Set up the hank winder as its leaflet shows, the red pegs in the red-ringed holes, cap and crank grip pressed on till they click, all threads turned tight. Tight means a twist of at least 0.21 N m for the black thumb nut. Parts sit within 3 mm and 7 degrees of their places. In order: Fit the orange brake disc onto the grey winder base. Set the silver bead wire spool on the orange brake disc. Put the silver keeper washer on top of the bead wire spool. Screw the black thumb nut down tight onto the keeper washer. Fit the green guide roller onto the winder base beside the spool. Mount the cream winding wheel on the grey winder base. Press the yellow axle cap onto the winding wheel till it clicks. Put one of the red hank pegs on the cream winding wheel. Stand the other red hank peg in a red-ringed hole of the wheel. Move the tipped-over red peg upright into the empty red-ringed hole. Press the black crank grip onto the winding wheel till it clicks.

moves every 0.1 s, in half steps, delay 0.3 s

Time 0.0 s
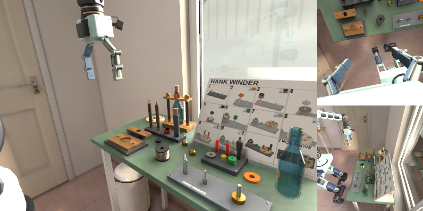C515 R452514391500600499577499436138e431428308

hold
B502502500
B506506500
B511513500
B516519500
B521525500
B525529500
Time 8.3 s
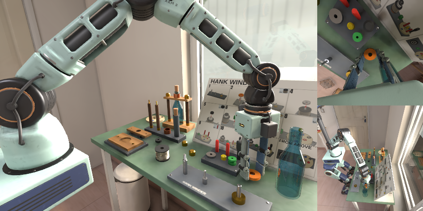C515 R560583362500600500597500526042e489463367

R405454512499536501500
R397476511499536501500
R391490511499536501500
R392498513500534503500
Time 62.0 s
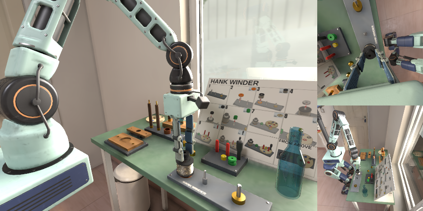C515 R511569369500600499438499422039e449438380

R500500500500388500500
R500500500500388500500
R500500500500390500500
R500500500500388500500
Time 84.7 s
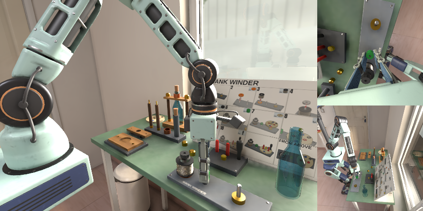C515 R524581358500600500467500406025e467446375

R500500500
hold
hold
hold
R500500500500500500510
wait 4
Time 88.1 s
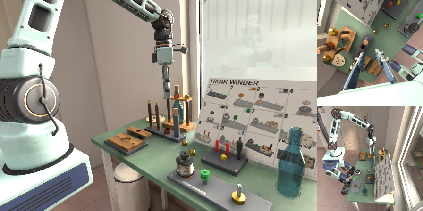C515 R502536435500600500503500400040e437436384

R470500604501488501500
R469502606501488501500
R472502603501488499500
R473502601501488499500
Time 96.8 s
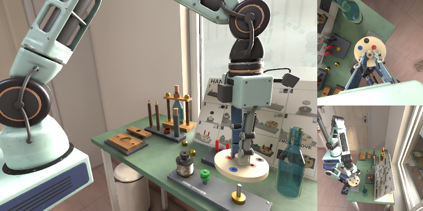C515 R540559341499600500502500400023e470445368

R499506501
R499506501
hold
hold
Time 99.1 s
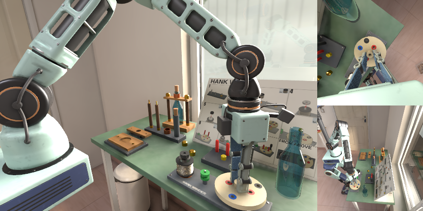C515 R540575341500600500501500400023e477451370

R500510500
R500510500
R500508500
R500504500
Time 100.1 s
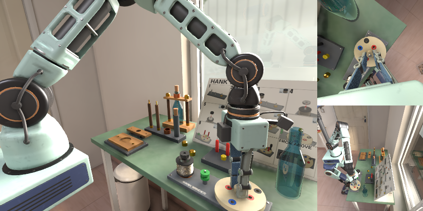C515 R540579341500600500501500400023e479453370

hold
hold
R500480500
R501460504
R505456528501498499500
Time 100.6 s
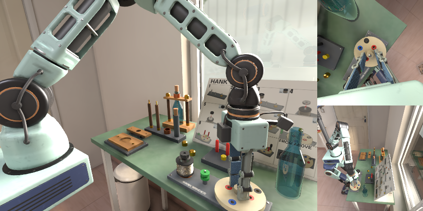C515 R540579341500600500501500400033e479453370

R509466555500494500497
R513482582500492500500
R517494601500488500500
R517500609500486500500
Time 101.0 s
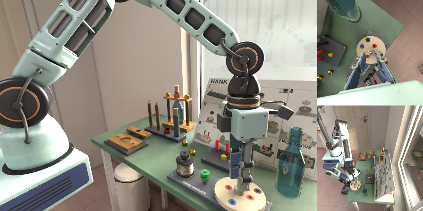C515 R541572343501600500502500400033e476450370

R517502609501486501500
R516504605501488501500e499522545
R516510596500490500500
R510522565501492499500
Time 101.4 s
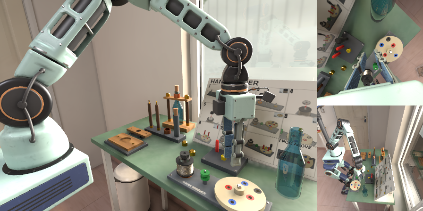C515 R544570363501600500510500401030e473451378

R507532533
R503526509
R500514503
hold
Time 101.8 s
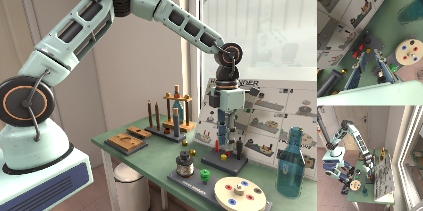C515 R547572383500600500518500402030e473456387

hold
hold
hold
hold
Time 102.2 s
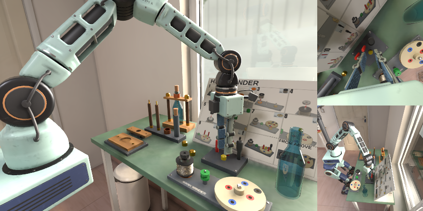C515 R548576384500600500518500402030e475458387

R497516497
R494530497
R496534499
R499526499
R499518499
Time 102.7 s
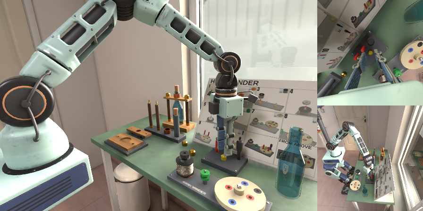C515 R547578384500600500518500402030e475458387

R500510500
hold
hold
R500500500500500500479
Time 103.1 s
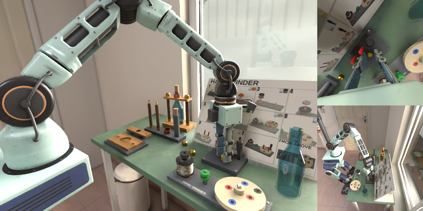C515 R547584384500600500518500402030e477460388

hold
hold
hold
hold
hold
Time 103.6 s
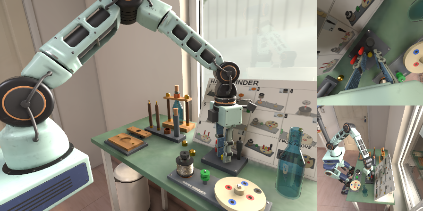C515 R547584384500600500518500402023e477461388

hold
hold
R500488497
R499478490
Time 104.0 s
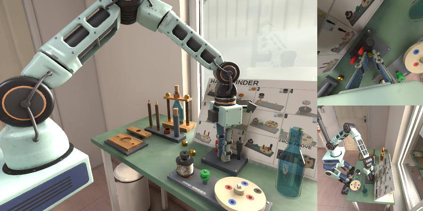C515 R547584384500600500518500402017e477461388

R495474466
R491476439
R487472415
R486470399499500501500
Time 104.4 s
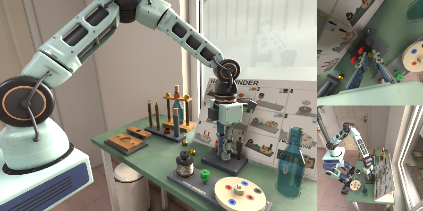C515 R547581383501600500518500402017e476459387

R486470394
R486472397e495480460
R486474405
R488478416
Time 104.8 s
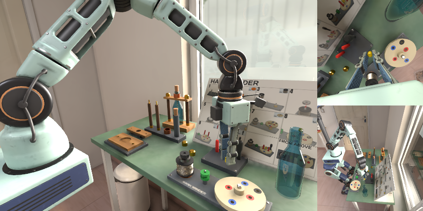C515 R544576366500600500518500402017e475453378

R491488442
R495500466
R499506487
R501508496
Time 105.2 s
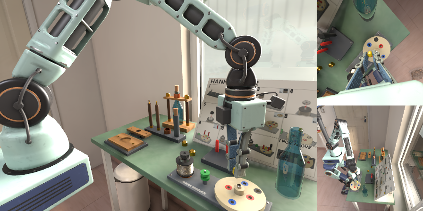C515 R541570345500600501519501402017e474449369

R500508500
R500508500
hold
hold
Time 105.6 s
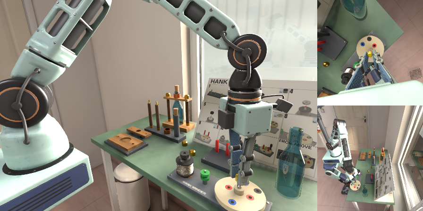C515 R540571341500600500519500402017e475449368

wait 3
R500502500
R500506500
R500510500
R499512501
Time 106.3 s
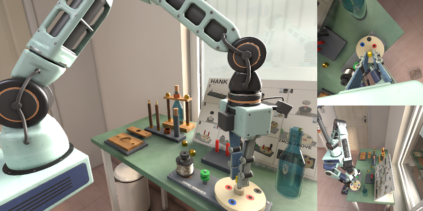C515 R540572341500600500519500402017e475449368

R499512501
R500512500
R500512500
R500508500
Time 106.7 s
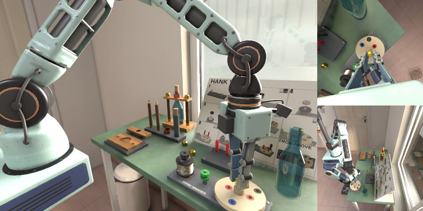C515 R540573341500600500518500402017e476450368

R500508500
R500510500
R500514500
R500516500
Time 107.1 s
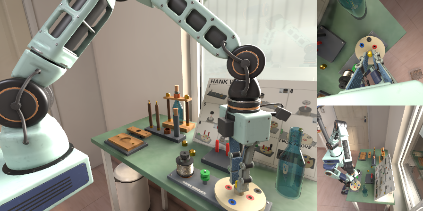C515 R540575341500600500518500402017e477451368

R499516501
R499518501
R499522501
R499524501
R499526501
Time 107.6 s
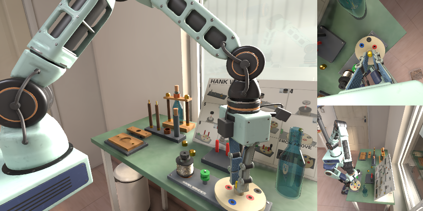C515 R540575341500600500518500402017e477451367

hold
R501502501
hold
hold
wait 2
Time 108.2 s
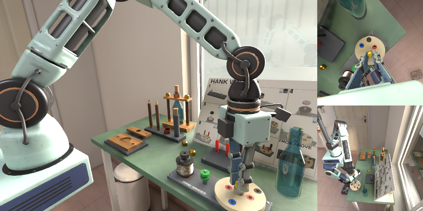C515 R540575341500600500518500402017e477451368

hold
R499500501
R499498501
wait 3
R499498501500500500510
hold
hold
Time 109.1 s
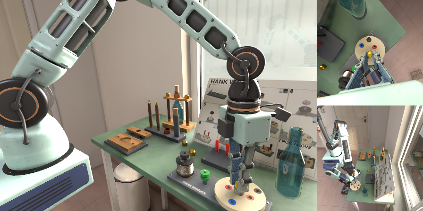C515 R540575341500600500518500402017e477451368

hold
hold
hold
R500480500
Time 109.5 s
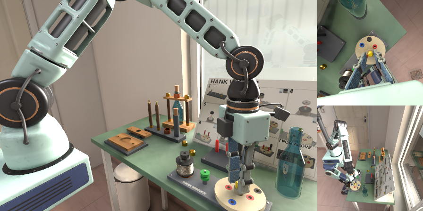C515 R540575341500600500518500402027e477450368

R501460507
R504452533
R505460562500502500500
R509476586500504500500
R510492602500504500500
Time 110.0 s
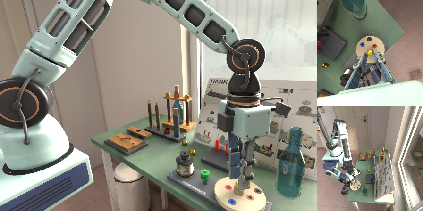C515 R540571341500600500518500402027e475449368

R511500609500506503500
R509502609501506501500
R509502609500504500500
R510500608500504500500
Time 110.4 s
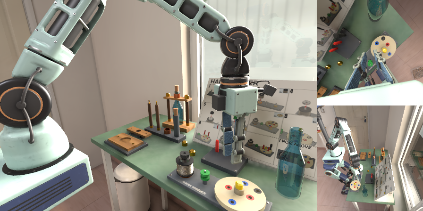C515 R542565359500600500516500401027e470447375

R509502598500504500500e497522545
R509504586503504500500e497522540
R505508559
R504514530
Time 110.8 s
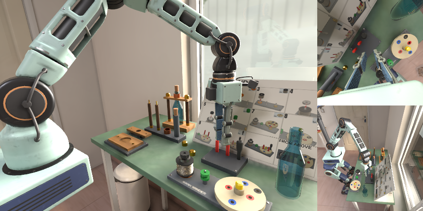C515 R544565382500600499512499401027e469451385

R500512511
R500510503
R500506500
hold
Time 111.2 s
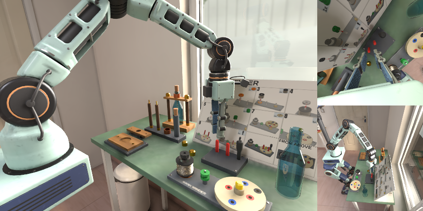C515 R546567396500600500510500401027e469455391

hold
hold
hold
R493514501
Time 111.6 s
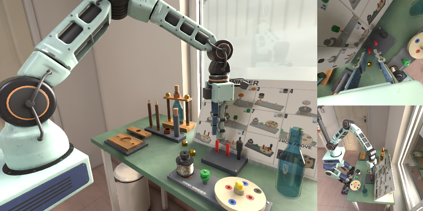C515 R546568396500600500511500401027e469456391

R487530504
R489536506
R496532501
R500520500
R500510500
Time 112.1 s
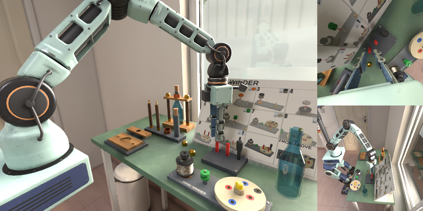C515 R544571397500600500511500401027e470456392

hold
R500502500
R500500500499500499481
R500500500
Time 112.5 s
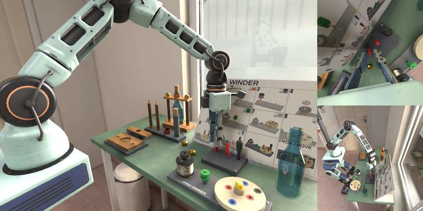C515 R544576397500600500511500401027e471458393

hold
hold
hold
hold
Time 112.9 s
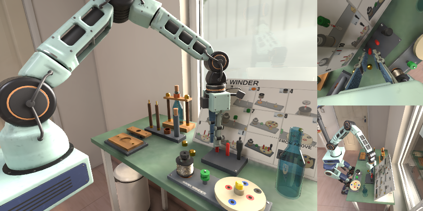C515 R544576397500600500511500401017e470458393

R500500500500500500497
R500500500500500500497
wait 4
R500484500
R500470494
R496470476
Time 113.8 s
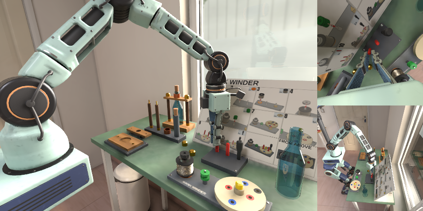C515 R544576397500600499511499401011e471458393

R494476450
R490480423
R486478405
R484480398
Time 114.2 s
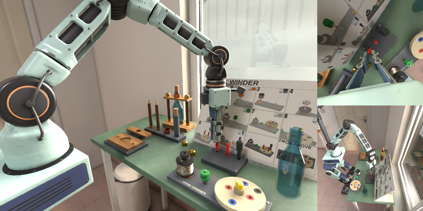C515 R543572395500600499511499401011e469455391

R484480395
R484480395
R484480398
R486484405e499486467
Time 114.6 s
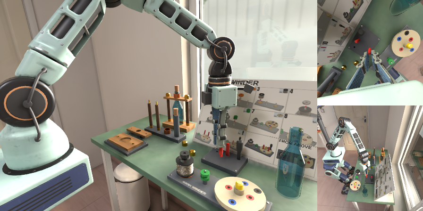C515 R540567373500600500511500401011e467447379

R488488416
R492494443
R495502469
R499508487
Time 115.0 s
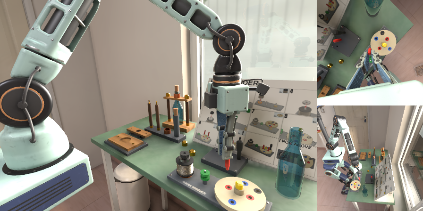C515 R537563354500600500511500401011e466444372

R500510497
R500508500
R500506500
R501504501
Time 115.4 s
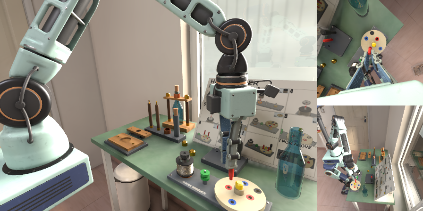C515 R535563345500600500511500401011e467444369

hold
hold
hold
hold
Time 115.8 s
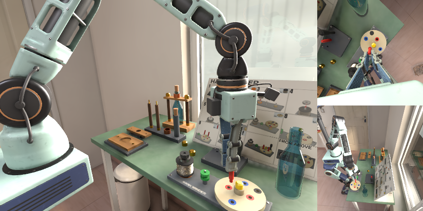C515 R536565345500600500511500401011e468444369

R500500497500500503500
R499502493498502510500
R500504492497502514500
R500506492497500514500
R499506493498500513500
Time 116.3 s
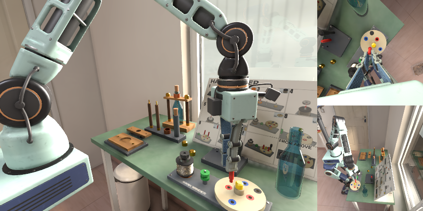C515 R536565345498600500510500401011e469444370

R500508497
R500508500
R500508500
R500510500
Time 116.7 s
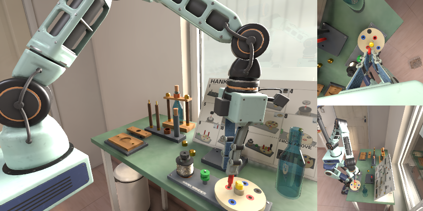C515 R536566343488599498510499400011e474449371

R500510500
R500508500
R500508500
R500508500
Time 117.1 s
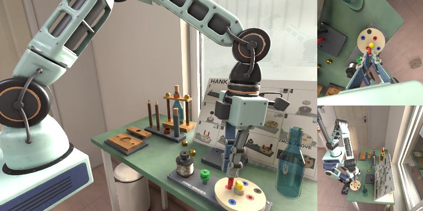C515 R536568343488599498510499400011e475450371

hold
hold
R500500500
hold
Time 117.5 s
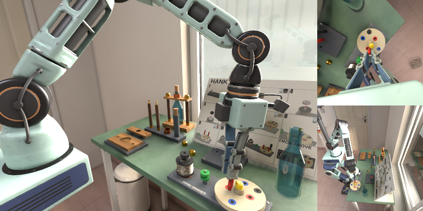C515 R536568343489599498510499400011e476450371

hold
hold
R500500500500500500510
hold
hold
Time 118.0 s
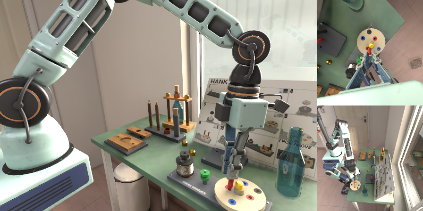C515 R536568343489599498510499400011e476450371

hold
hold
hold
hold
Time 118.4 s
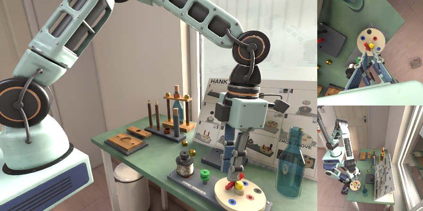C515 R536568343488599498510499400021e476450371

hold
hold
hold
hold
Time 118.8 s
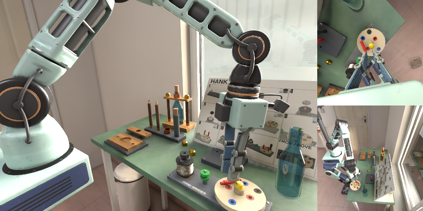C515 R536568343488599498510499400021e476450371

R500490500
R500480506
R507480524
R515490544500502497505
